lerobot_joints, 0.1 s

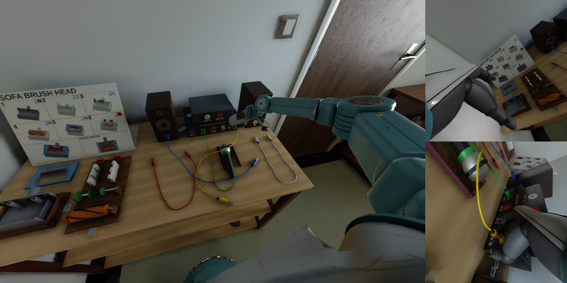R joints 84 54 -97 69 115 -31 -78, 634 -360 32, 38 -20 -90, 39 92 -4, 8, tips 13 31 105, 19 62 109, 7 45 63. L joints 102 73 -39 114 88 -109 36, 418 379 418, 0 0 -100, -100 0 0, 96, tips 15 12 123, 21 -106 124, 4 -106 125. Torso joints 257. Base. Head -23 47. Camera 162 -31 531, 63 -27 -73, -39 -92 0
{"right_j1.pos": 84.4, "right_j2.pos": 53.8, "right_j3.pos": -96.8, "right_j4.pos": 68.9, "right_j5.pos": 114.8, "right_j6.pos": -31.4, "right_j7.pos": -78.4, "right_grip.pos": 8, "right_thumb_x.pos": 12.5, "right_thumb_y.pos": 30.7, "right_thumb_z.pos": 105.4, "right_index_x.pos": 18.9, "right_index_y.pos": 62.3, "right_index_z.pos": 109.2, "right_middle_x.pos": 6.6, "right_middle_y.pos": 44.6, "right_middle_z.pos": 62.7, "left_j1.pos": 101.9, "left_j2.pos": 73.2, "left_j3.pos": -39.2, "left_j4.pos": 113.5, "left_j5.pos": 87.8, "left_j6.pos": -109.2, "left_j7.pos": 35.5, "left_grip.pos": 100, "left_thumb_x.pos": 15.2, "left_thumb_y.pos": 12.0, "left_thumb_z.pos": 123.1, "left_index_x.pos": 21.2, "left_index_y.pos": -105.6, "left_index_z.pos": 124.2, "left_middle_x.pos": 4.1, "left_middle_y.pos": -106.2, "left_middle_z.pos": 125.3, "t1.pos": 257.1, "forward.pos": 0.0, "left.pos": 0.0, "turn_left.pos": 0.0, "pan.pos": -23.2, "tilt.pos": 47.0}

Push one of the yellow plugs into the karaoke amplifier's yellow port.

{"right_j1.pos": 85.7, "right_j2.pos": 54.6, "right_j3.pos": -97.3, "right_j4.pos": 70.7, "right_j5.pos": 113.6, "right_j6.pos": -31.8, "right_j7.pos": -76.5, "right_grip.pos": 10, "right_thumb_x.pos": 16.5, "right_thumb_y.pos": 29.7, "right_thumb_z.pos": 106.4, "right_index_x.pos": 17.9, "right_index_y.pos": 65.4, "right_index_z.pos": 108.3, "right_middle_x.pos": 5.6, "right_middle_y.pos": 43.5, "right_middle_z.pos": 71.7, "left_j1.pos": 101.9, "left_j2.pos": 73.3, "left_j3.pos": -39.2, "left_j4.pos": 113.5, "left_j5.pos": 87.8, "left_j6.pos": -109.2, "left_j7.pos": 35.5, "left_grip.pos": 100, "left_thumb_x.pos": 15.2, "left_thumb_y.pos": 12.0, "left_thumb_z.pos": 123.1, "left_index_x.pos": 21.2, "left_index_y.pos": -105.6, "left_index_z.pos": 124.2, "left_middle_x.pos": 4.1, "left_middle_y.pos": -106.2, "left_middle_z.pos": 125.3, "t1.pos": 257.1, "forward.pos": 0.2, "left.pos": 0.0, "turn_left.pos": 0.0, "pan.pos": -23.0, "tilt.pos": 47.0}
